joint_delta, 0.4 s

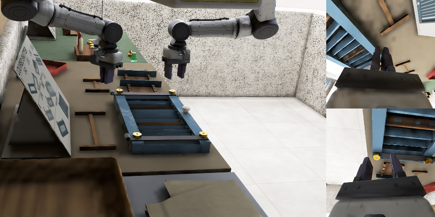R joints 34 39 -78 115 41 -86 74, 330 -139 940, 0 0 -100, 0 100 0, 46. L joints 52 39 -100 115 47 -75 25, 331 140 940, 0 0 -100, 87 50 0, 7. Torso joints 557. Base. Camera -1040 712 1412, 80 -48 -36, -48 -87 9

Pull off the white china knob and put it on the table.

R497498498502498499503500 L498503498504498500502502 B483505515
